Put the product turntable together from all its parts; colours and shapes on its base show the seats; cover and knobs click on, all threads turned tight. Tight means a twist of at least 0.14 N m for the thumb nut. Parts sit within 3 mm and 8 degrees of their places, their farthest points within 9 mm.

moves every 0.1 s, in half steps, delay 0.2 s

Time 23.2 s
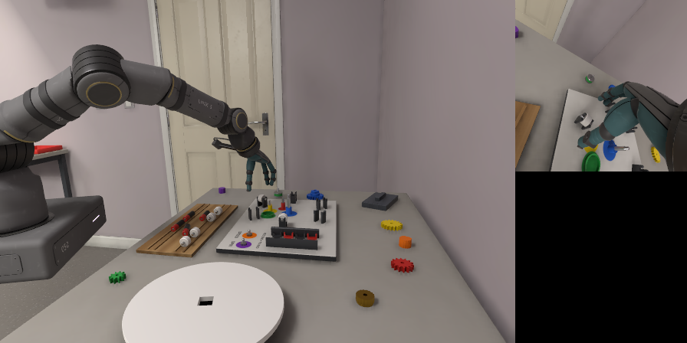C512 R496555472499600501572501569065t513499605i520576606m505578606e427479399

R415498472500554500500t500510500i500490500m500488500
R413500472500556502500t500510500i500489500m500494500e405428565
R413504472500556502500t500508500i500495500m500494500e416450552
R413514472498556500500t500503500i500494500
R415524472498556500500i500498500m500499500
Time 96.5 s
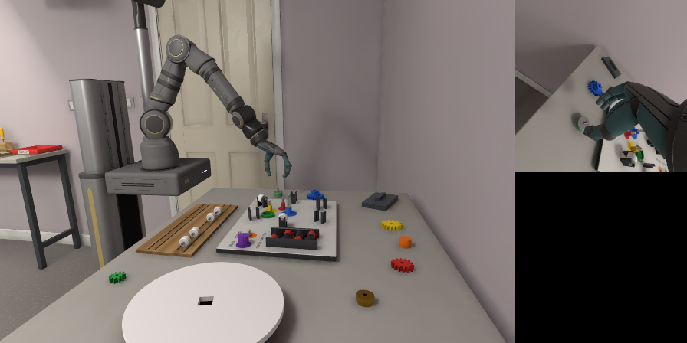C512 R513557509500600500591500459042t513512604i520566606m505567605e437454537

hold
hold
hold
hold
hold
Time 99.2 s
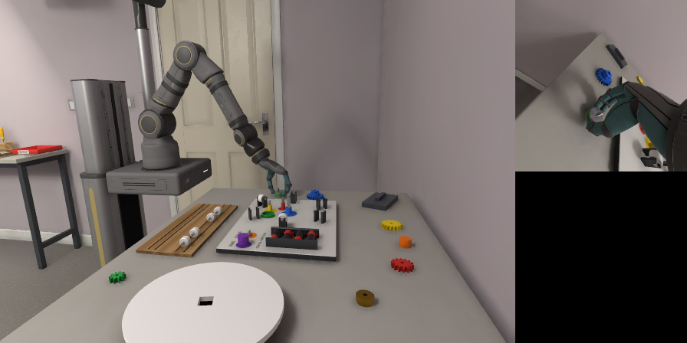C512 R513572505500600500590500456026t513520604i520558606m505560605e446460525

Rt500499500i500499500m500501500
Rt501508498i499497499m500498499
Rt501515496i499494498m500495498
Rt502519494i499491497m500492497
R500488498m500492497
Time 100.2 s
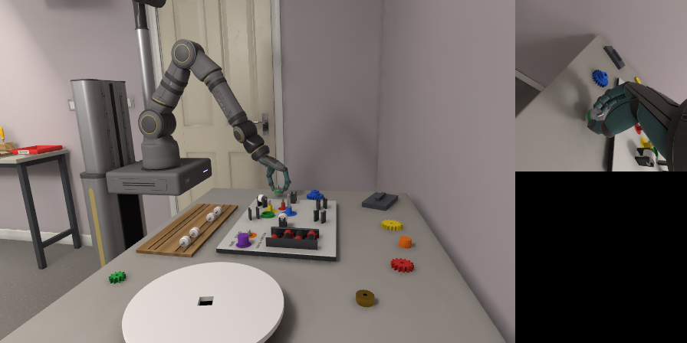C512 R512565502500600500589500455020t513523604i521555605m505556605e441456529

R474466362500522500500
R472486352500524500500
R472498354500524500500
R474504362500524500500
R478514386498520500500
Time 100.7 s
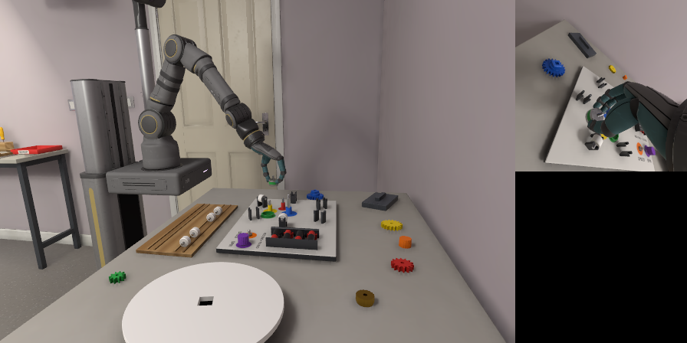C512 R507555474500600501581500441020t513522604i521555605m505556605e439456522

R483528416498514500500e522528457
R490542453498508500500
R497548480
R501540496
R500524500
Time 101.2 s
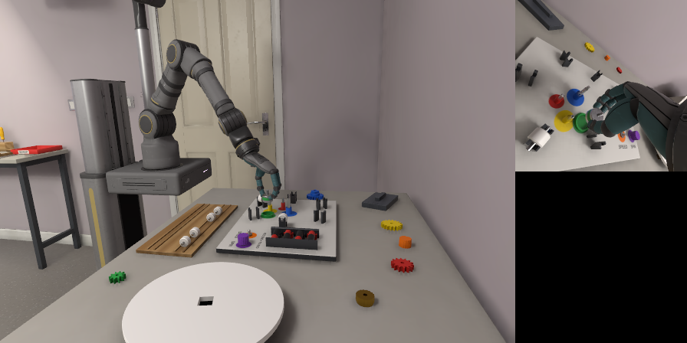C512 R502560453500600500573501431020t513522604i521555605m505556605e443462512

R500510500
hold
hold
R500500500
hold
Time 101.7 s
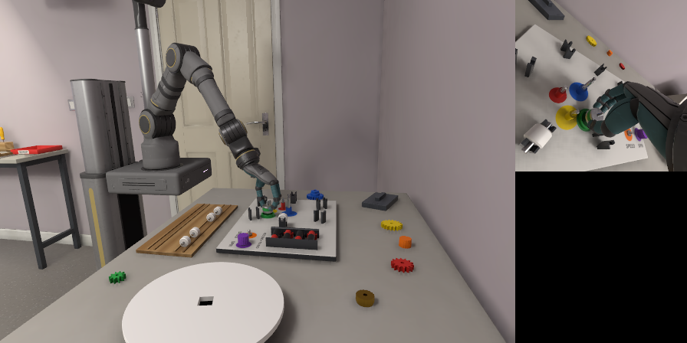C512 R502565452500600500573500431020t513522604i521555605m505556605e443464509

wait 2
R501500504
R500502506498500500500
R499504504
R500508502
R500508498
R500510500
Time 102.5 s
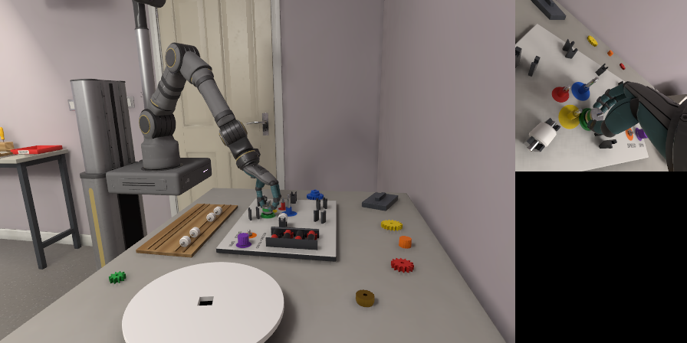C512 R502566453500600499573500431020t513522604i521555605m505556605e443464509

R500510500
R500512500
R500512500
R500514500
hold
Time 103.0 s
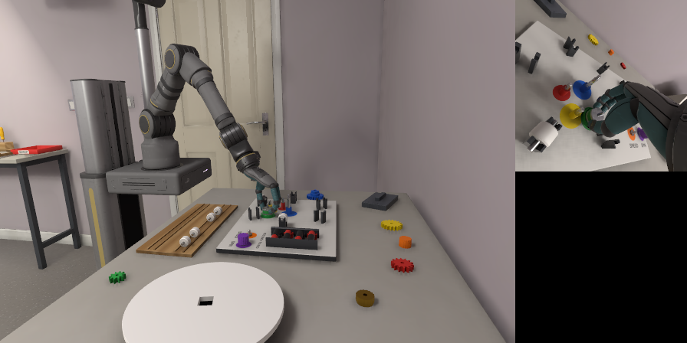C512 R502567453500600499573499431020t512523604i521555605m505556605e442465507

Rt503517495i498491497
hold
hold
R500502500t501509498i499495499m500496498
R500498500t499500500i501500500m500500501
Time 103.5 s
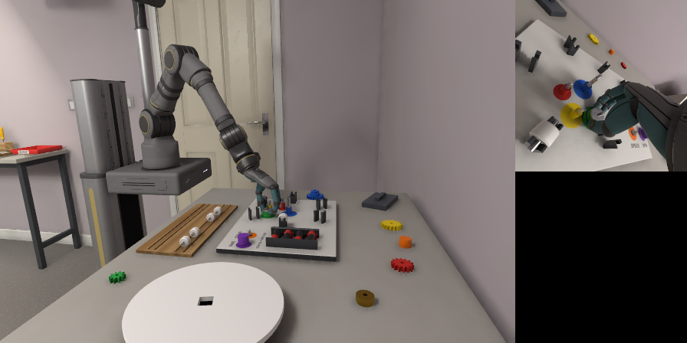C512 R502568453500600499573499431020t513522604i520555605m505556605e442465507

Rt500499500i500501500m500501500
Rt500499500i500502500m500501500
Rt500498500i500502500m500502500
R500498500t500498500i500503500m500503500
R500486500t500495500i500505500m500505500
R500470500t500497500m500504500
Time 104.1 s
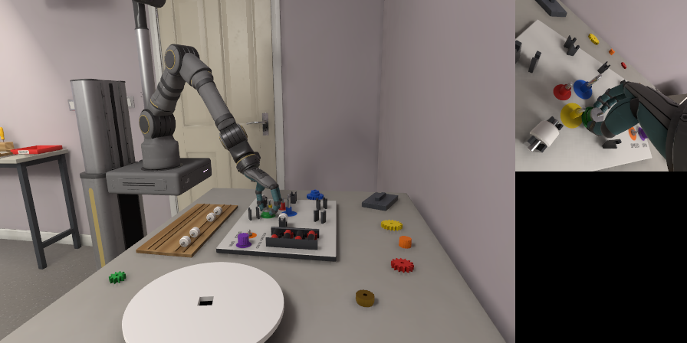C512 R502568453500600499573500431026t512519604i521558605m505559605e443465507

R497450497500502500500i499503500m500502500
R489440488t500498500i499503500m500502500
R463454466500508500500t501495500i499505500m500504500
R436476440500514500500
R408494414500518500500
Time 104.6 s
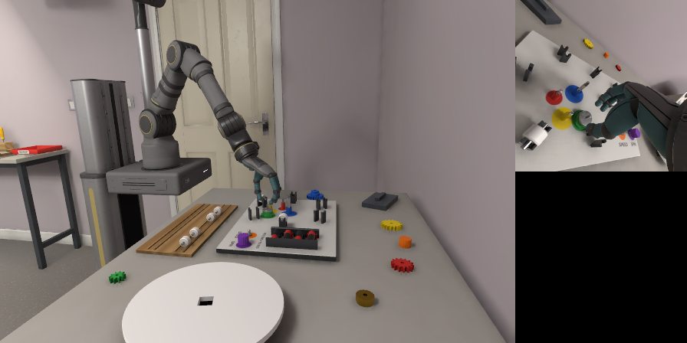C512 R500558451500600499571500430036t512515604i520564605m505564605e442461514

R395500402500520500500
R388500398500522500500
R388500398500524500500
R390504397500522500500e476520454
R390508396500522500500e480526451
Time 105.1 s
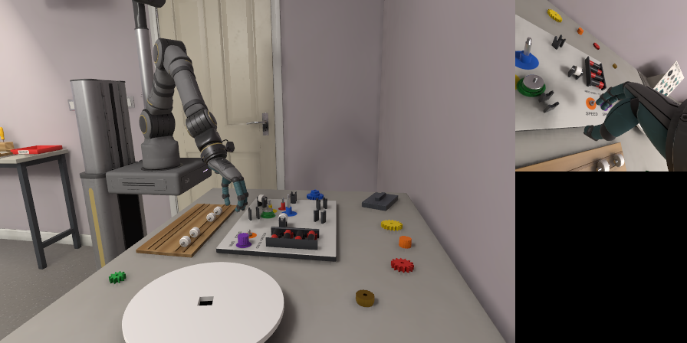C512 R476557429500600499559500419042t513512604i520567605m505567605e432461504

R390516396500522500500e478534446
R388524396500524500500
R388532398500524500500
R390534397500522500500
R393532401500522500500
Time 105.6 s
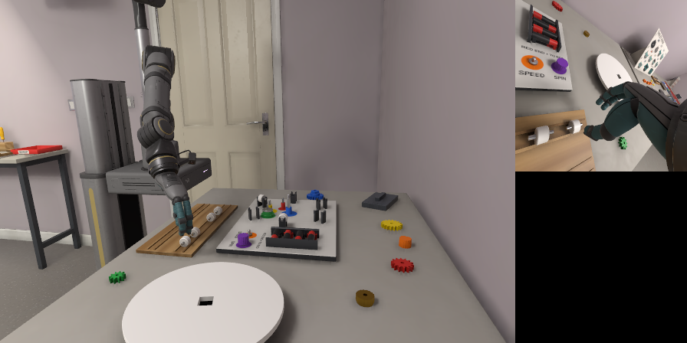C512 R450562405500600500543500410042t513512604i520567605m505567605e427470491

R403528409500520500500
R428518433498516500500
R455510460498510500500
R481502482
hold
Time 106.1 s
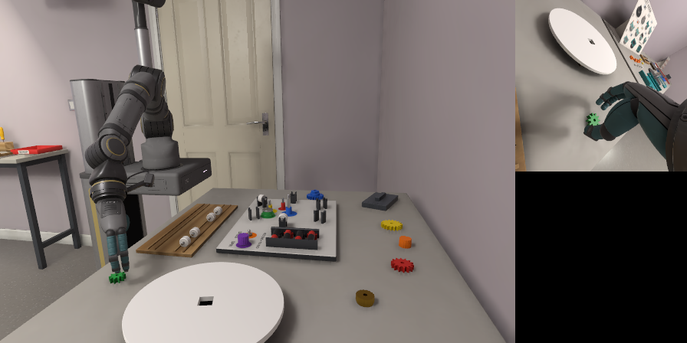C512 R430567387500600501530501405042t513512604i520567605m505567605e422483480

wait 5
R502498501
hold
hold
hold
R502512500t500503500i500499500m500499500
R502522500t500508500i500497500m500496499
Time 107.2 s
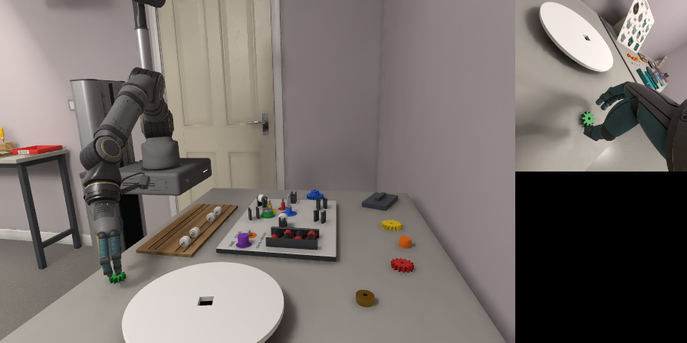C512 R429567386500600500529500404042t513512604i520567605m505567605e422484480

R502528500t500501500i500499500m500499500
R500522500t500506500i500497500m500497500
R500518500t500501500
R500514500t500504500i500495500m500495500
Rt500503500i500495500m500495500
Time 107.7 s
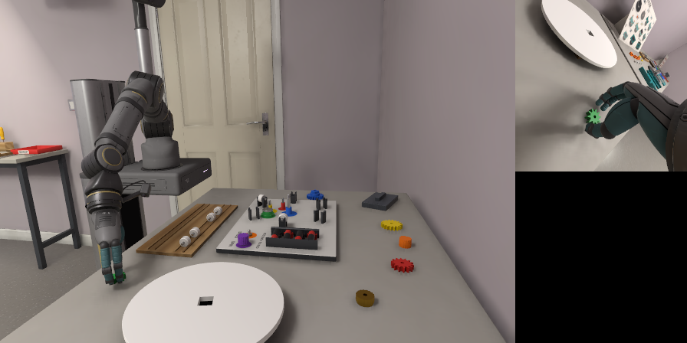C512 R429572386500600500529500404033t513518604i520564605m505563605e422487478

Ri500495500m500495500
Rt499503500i500495500m500495500
Rt499503500i500495500m500495500
Rt500503500i500495500m501495500
Rt500499500i500499500m501500500
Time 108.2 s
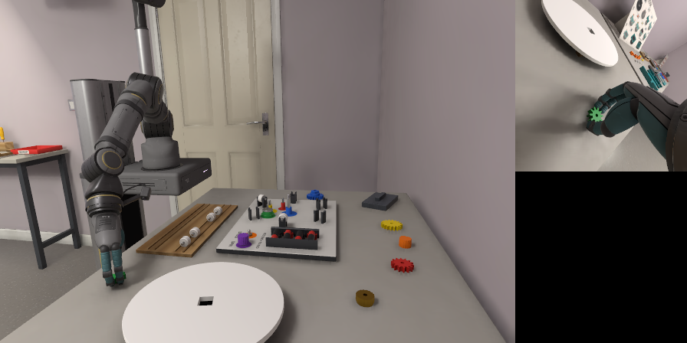C512 R429573386500600500529500404024t513520604i520557605m505557605e421487478

Rt501508498i500497499m500497498
R502500501t501516496i499494498m499494497
R502488501t502520494i499492498m499492497
R505470505500498500500i499492498m500492497
R524438521500494500500t501517495i499492498m500490497
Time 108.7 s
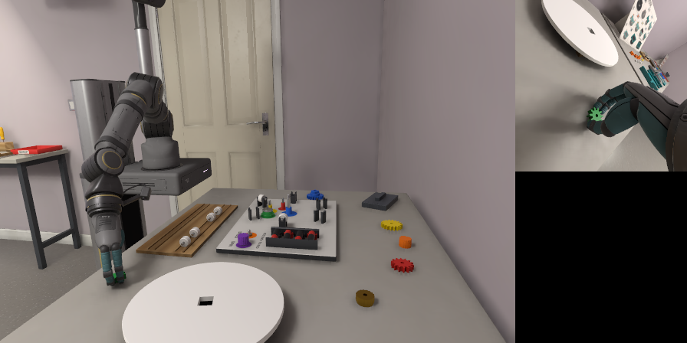C512 R430573386500600500529500404019t513523604i520555605m505556605e422487478

R547416542500488500500m500489496
R577422569500480500500
R599446591500476500500
R612474602500472500500
R615490607500470502500
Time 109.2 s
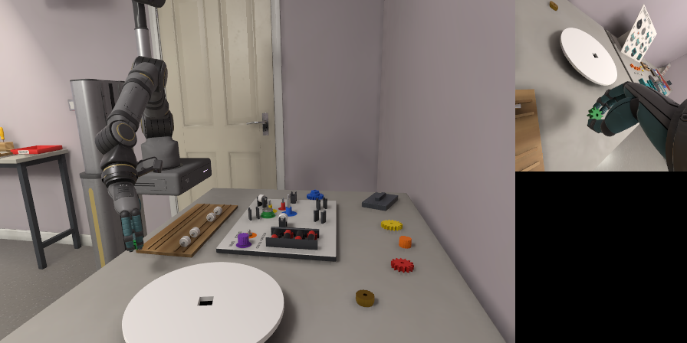C512 R442558397500600500540500408018t514524604i520553605m505556605e425472488

R615498607502470501500
R615500607502470500500
R617500605502470500500
R615500605500470500500
R615502605500470500500
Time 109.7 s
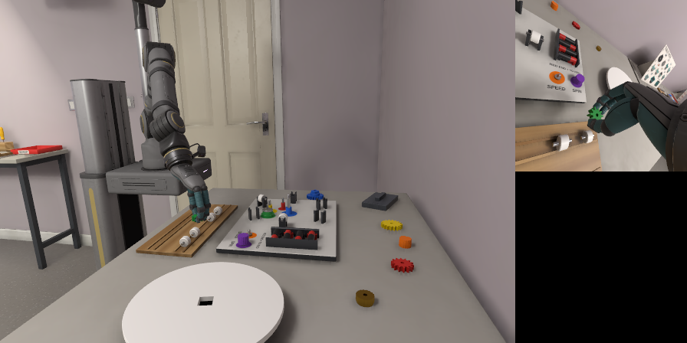C512 R469557422500600500560500420018t514524604i520553605m504556605e428463499

R615502605502470500500
R612504604502470500500
R607508597502472500500
R583512576500480500500
R556514552500486500500t499516495
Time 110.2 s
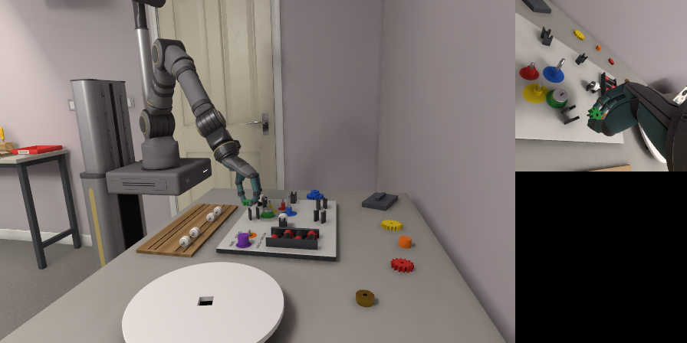C512 R495558446500600500577500437018t514524604i520553605m504556605e435461507

R529512526
R513508509
R502506501
R500504498
hold
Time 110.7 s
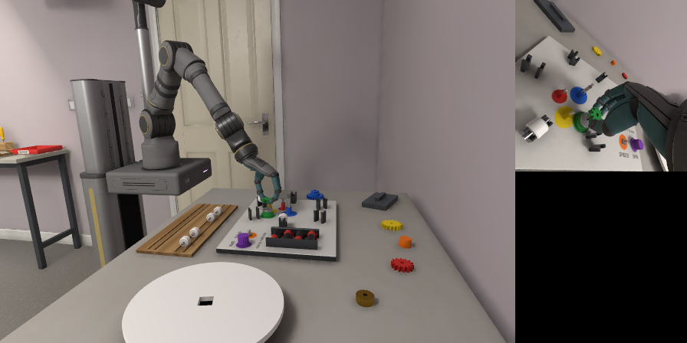C512 R503560453500600500581500442017t512524604i521553605m504556605e438462508

hold
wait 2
Rt502515495
hold
R500500498
hold
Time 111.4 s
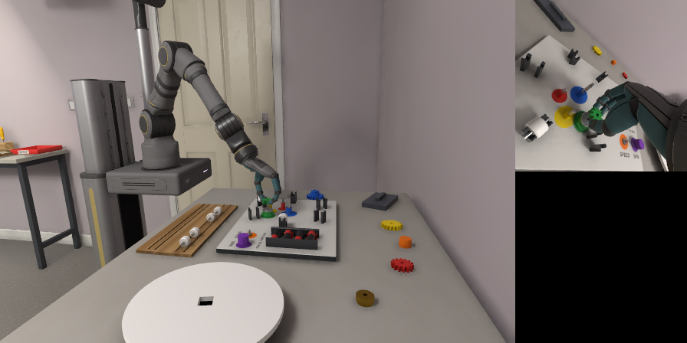C512 R502561453500600500581500442017t512524604i521553605m504556605e438462507

hold
hold
R499500502
R499502502500498498500
R499506502
R498510500
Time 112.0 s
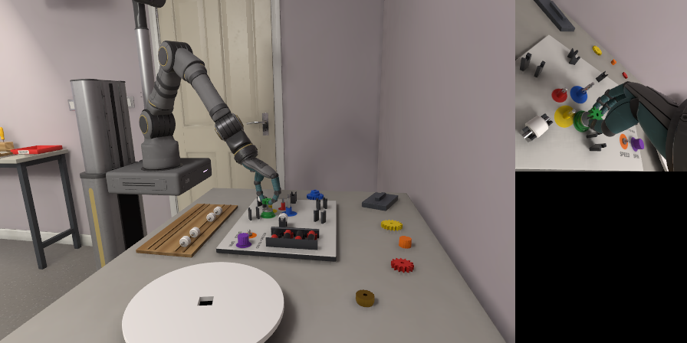C512 R502561453500600500581500442017t512525604i521553605m504556605e437462507

R500512500
R500512500
hold
hold
Rt503514496i497492497
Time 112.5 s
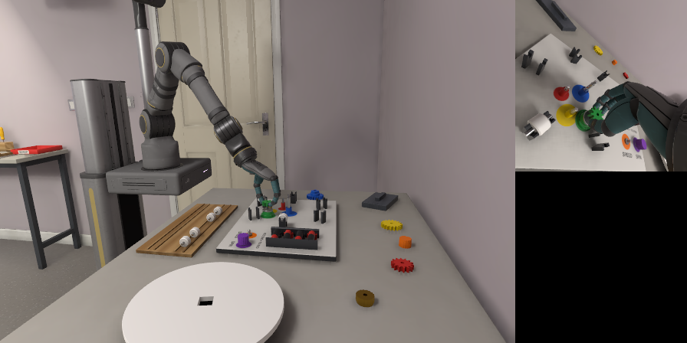C512 R502563453501600499582499442016t512525603i521554605m504555605e436463505

hold
hold
R500502500t501507498i499495499m501495498
R500498500t499500500i501500500m500501500
Rt499499500i500501500
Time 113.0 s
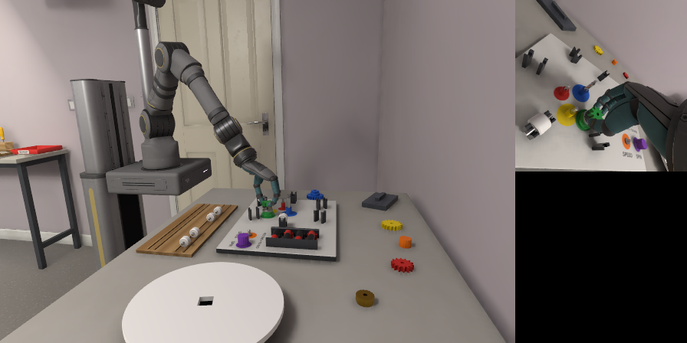C512 R502563453501600499582499442017t513525604i520554605m504554605e436463505

R500496500t499499500i500501500m500502500
R502494500t499498500i499502500m500502500
R501488498t499497500i500503500m500502500
R501484498t500493500i499507500m501506500e511494520
R500482498500500502500t500493500i499508500m502506500e512494522
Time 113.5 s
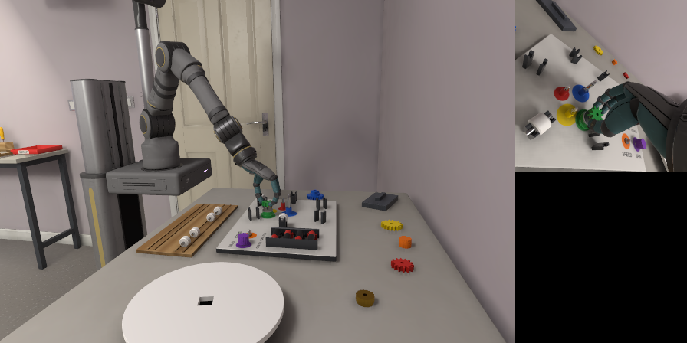C512 R502562453501600500582499442023t512522604i521557605m503558605e437462506

R502488500t500496500i499505500m502504500e508496517
Ri499501500m501501500e503498505
Ri500499500
Rt500503501i500498500m500497500
R500500500t500504501i500495500m500495500
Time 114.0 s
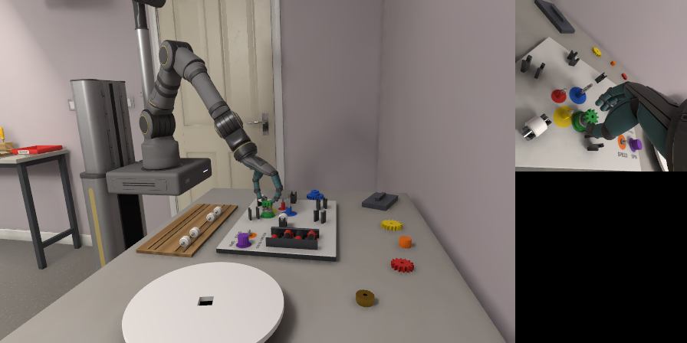C512 R502559453500600500582500442034t512516604i520563605m505563605e438461509

hold
Rt500505500i500496500m500495500
Rt500505500i500496500m500495500
Rt500505500i500496500m500495500
Rt500505500i500496500m500495500
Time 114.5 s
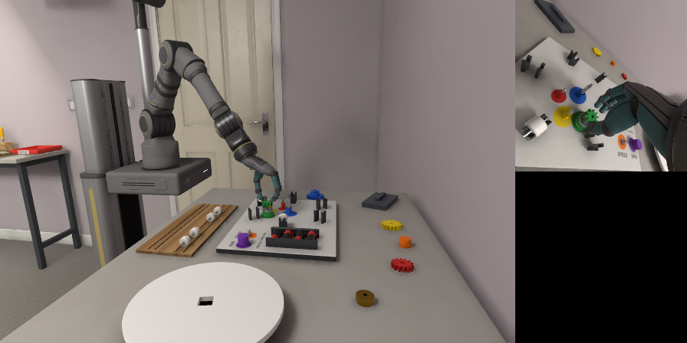C512 R502559453500600500582500442023t513522605i520558605m505557605e438461509

Rt500505500i500496500m500495500
Rt500505500i500496500m500495500
Rt500505500i500496500m500495500
Rt500504500i500495500
Rt500501500i500499500m500499500
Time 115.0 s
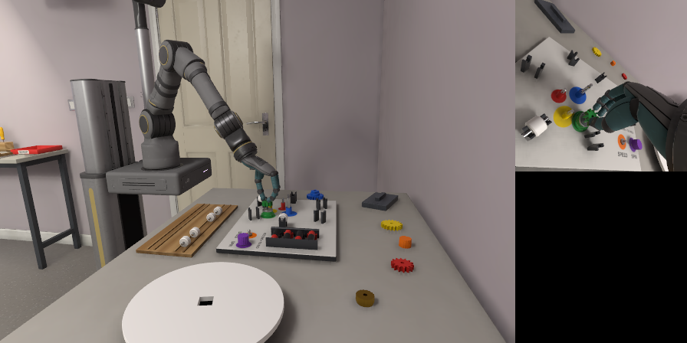C512 R502559453500600500582500442009t513529605i520552605m505549605e438461509

Rt500506498i500497499m500497499
Rt500501500i500498500m500499500
hold
R500504500
R500508500t500499500
R500512500
R500514500m500501500
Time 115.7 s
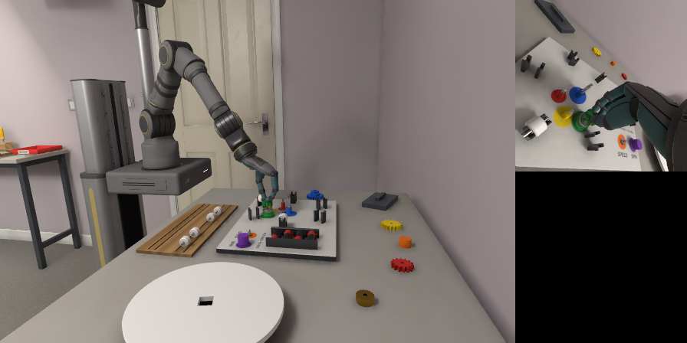C512 R502560453500600500582500442003t513532605i520547605m505547605e438462508

R500518500
R500522500
R500524500
R500524500
R500524500m500502501
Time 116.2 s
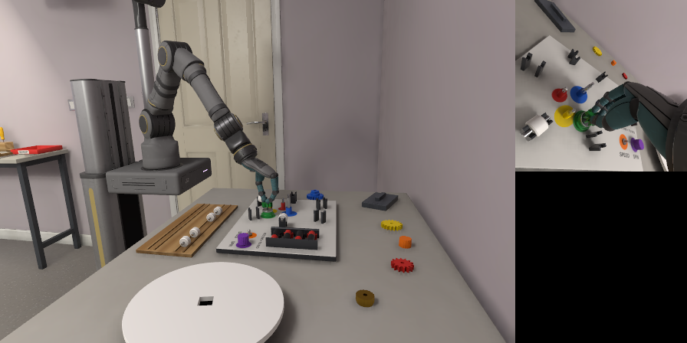C512 R502561453500600500582499442003t512531604i520547605m505546604e438462506

R500524500t500501500m501502502
hold
Rt501501500
R500520500
Rm500502501
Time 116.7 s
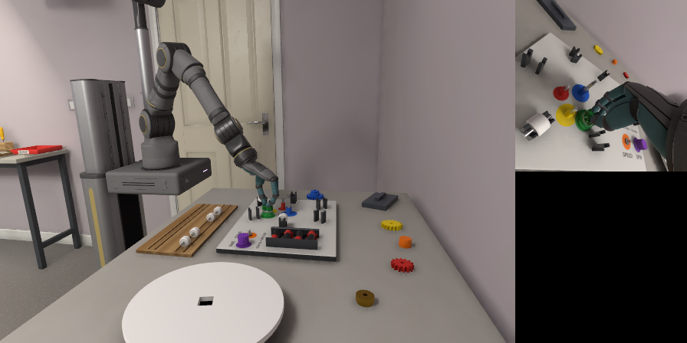C512 R502563453501600499582499442003t512532604i520547605m506547605e438463505

hold
R500518500t501497500i500504501m500505501
R500508500t501495500i500506501m500507501
R500494500t501494500i500507501m499508501
R500476500t501494501i500507501m499508502
R502458500t500497500i500507500m500505500
R500446500t500493500i500507499m500505499
R500448500t499489500i500510500m500509499
R500466500t499484500i500514500m500513500
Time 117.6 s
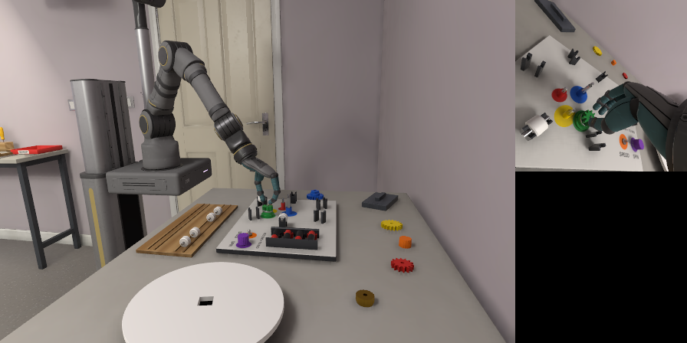C512 R502558453500600500582500442017t513525605i520555606m505556606e438460510

Rt500482500i500516500m500516500
R500498500t500481500i500517500m500518500
Rt500481500i500518500m500518500
Rt500484499i500515499m500516500
hold
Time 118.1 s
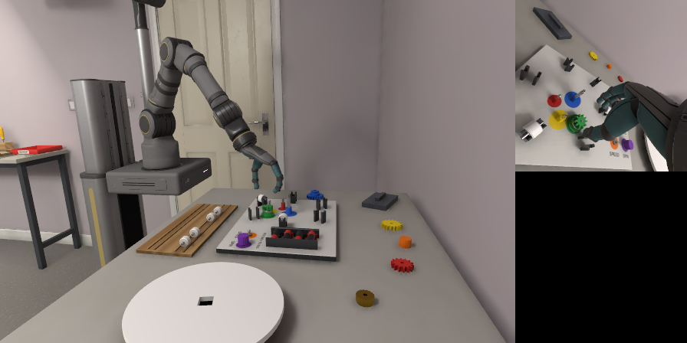C512 R502552453500600500582500442061t513503605i520577606m505577606e438459513

hold
hold
Rt500499500m500499500
Ri497501500m499484498
Ri495501499m499459486
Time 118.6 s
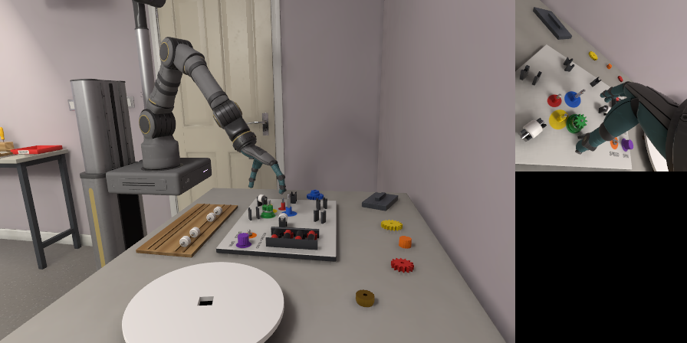C512 R502553453500600500582500442080t513490603i520589605m505589606e438459513

Ri494500499m500451466
Ri495501499m501465461
Rm501485471
Ri499503499
Rm500499495
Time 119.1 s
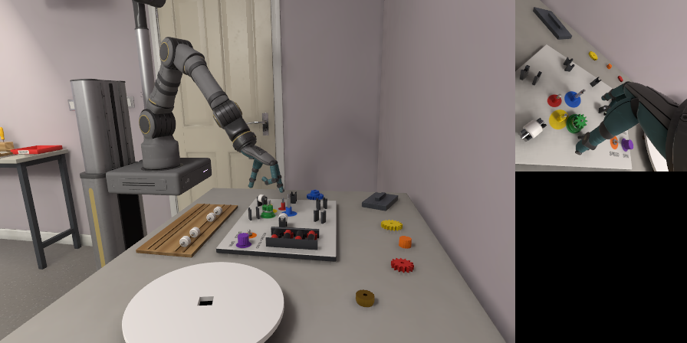C512 R502553453500600500582500442059t513490603i513586605m505537568e438459513

Ri500499500
R495492495500502500500t500505501i500492501
R485482491500508500500t500511501i500489501
R461480475500524500500t500513501i500487500
R430486458500542500500t500513500i500488500
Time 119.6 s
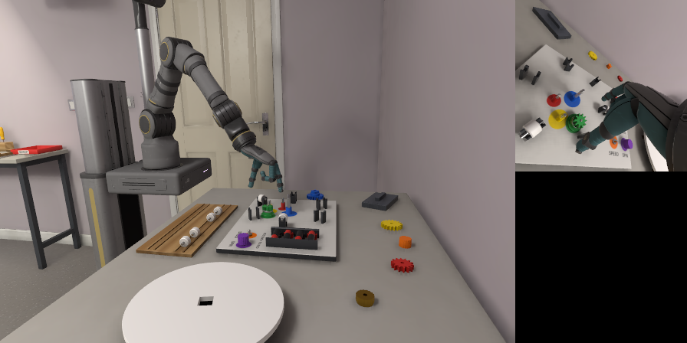C512 R501551452500600500581500441051t513494604i513580605m505536563e437458514

R401496440500558500500t500511500i500488500
R384500432500568500500t500512500i500494500
R377512429500572500500t500505500i500495500
R377528428500574500500t500503500i500497500
R386550431499568502500t500502500
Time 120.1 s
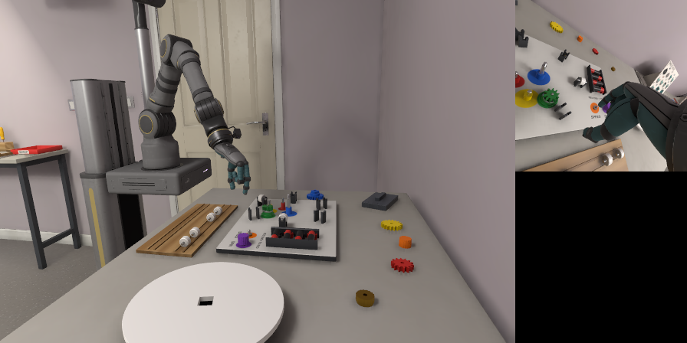C512 R479550440501600500547500412027t513512605i513566605m505536563e438457518

R401568440499560502500t500503500
R427566456499542502500i500496500
R459548475500524500500t501509499i501490499m500500498
R483526490t500503500i500497500m500501500
Rt500499500i500503500
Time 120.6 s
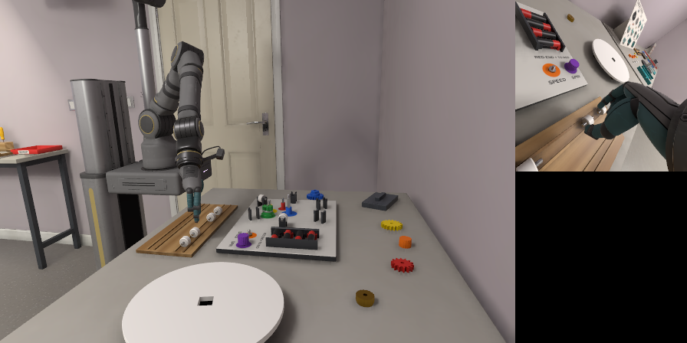C512 R459563427500600500507500400020t513515605i513561605m505536562e446464512

Rt499497500i499506500m500500501
hold
Rt500499500
hold
R502492500500496502500
R502482500500488502500
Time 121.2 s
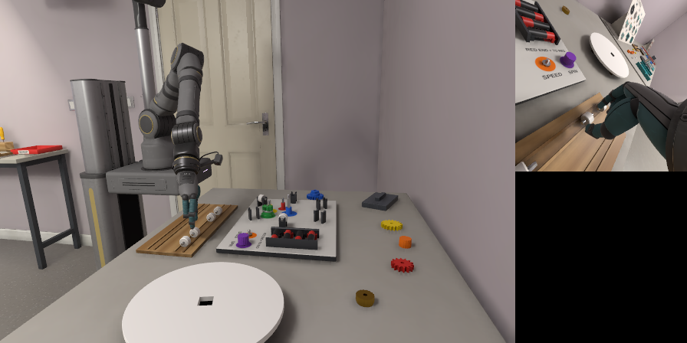C512 R458564427500600500507500400022t513515604i513564605m505536562e446465511

R500482500500472500500
R498490500502456500500e405468456
R500494498500442500500e383476445
R501496498500434500500
R503494497500428498500e388502447
